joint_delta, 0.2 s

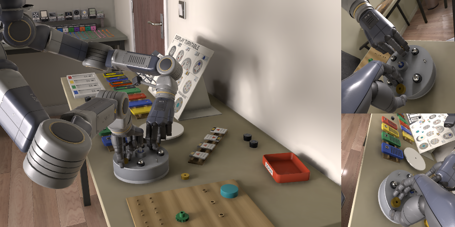R joints 49 67 -107 111 65 -48 -5, 372 -37 65, 0 0 -100, 33 95 -1, 28, tips 15 25 124, 24 68 125, 6 68 125, -10 41 65, -21 38 57. L joints 26 65 -81 67 100 -80 -80, 476 49 65, 0 0 -100, 43 90 0, 26, tips 15 -26 124, 24 -68 126, 6 -67 125, -10 -40 60, -22 -40 55. Torso joints 587. Base. Camera 344 -1062 596, 15 92 -36, 99 -17 -2

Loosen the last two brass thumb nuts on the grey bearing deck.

R522410497562243399799501t500500500i500500500m500500500r500499501l500500500 L413528512393525386303501t500500500i500501499m500500501r500500504l500500501 B500500500
